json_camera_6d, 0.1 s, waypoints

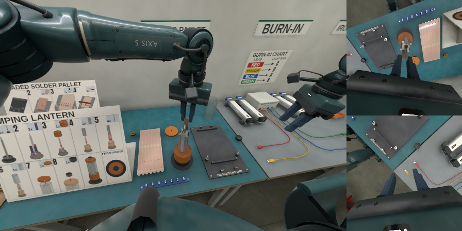R 396 25 401, -18 72 67, 34 -60 73, 46. L 47 6 388, 0 77 64, -94 -22 26, 15. Base. Camera 1277, 0 -77 -64
{"right": {"position": [0.396, 0.025, 0.401], "rotation": [-0.922, -0.361, 0.140, 0.344, -0.596, 0.726], "gripper": 0.046}, "left": {"position": [0.047, 0.006, 0.388], "rotation": [-0.342, 0.600, -0.724, -0.940, -0.221, 0.261], "gripper": 0.015}, "base": [0.000, 0.000, 0.000]}

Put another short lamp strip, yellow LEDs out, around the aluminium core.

{"right": {"position": [0.396, 0.025, 0.401], "rotation": [-0.922, -0.361, 0.140, 0.344, -0.596, 0.726], "gripper": 0.046}, "left": {"position": [0.045, 0.032, 0.410], "rotation": [-0.338, 0.609, -0.717, -0.941, -0.224, 0.254], "gripper": 0.011}, "base": [0.000, 0.000, 0.000]}
